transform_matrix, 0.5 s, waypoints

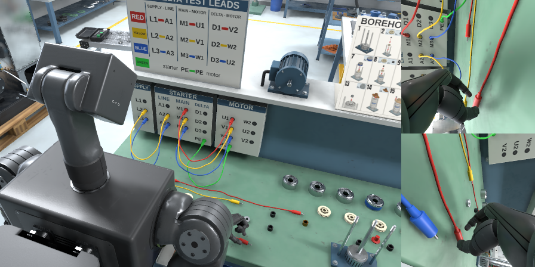R 343 -256 23, -6 -64 -76, 99 -14 4, 12, tips 13 22 104, 13 57 105, 5 36 62, -8 34 55, -18 33 50. L 417 192 22, 18 62 -76, -97 24 -4, 12, tips 13 -22 104, 13 -56 105, 5 -37 62, -8 -34 55, -18 -33 50. Base. Camera -260 -311 889, 75 25 -61, 33 -94 2
right matrix: 0.137 0.989 -0.060 0.343 0.751 -0.143 -0.644 -0.256 -0.645 0.043 -0.763 0.023; gripper: 0.012; thumb: 0.013 0.022 0.104; index: 0.013 0.057 0.105; middle: 0.005 0.036 0.062; ring: -0.008 0.034 0.055; little: -0.018 0.033 0.050
left matrix: -0.160 -0.970 0.181 0.417 -0.749 0.239 0.618 0.192 -0.643 -0.036 -0.765 0.022; gripper: 0.012; thumb: 0.013 -0.022 0.104; index: 0.013 -0.056 0.105; middle: 0.005 -0.037 0.062; ring: -0.008 -0.034 0.055; little: -0.018 -0.033 0.050
base: 0.000 0.000 0.000

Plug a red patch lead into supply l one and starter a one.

right matrix: 0.133 0.989 -0.062 0.343 0.752 -0.142 -0.643 -0.255 -0.645 0.039 -0.763 0.010; thumb: 0.013 0.024 0.104; index: 0.013 0.056 0.105; middle: 0.005 0.037 0.062; ring: -0.009 0.034 0.055; little: -0.017 0.033 0.050
left matrix: -0.163 -0.970 0.179 0.416 -0.749 0.240 0.618 0.191 -0.642 -0.033 -0.766 0.009; thumb: 0.013 -0.023 0.104; index: 0.013 -0.055 0.105; ring: -0.008 -0.034 0.054
base: -0.001 0.000 0.000
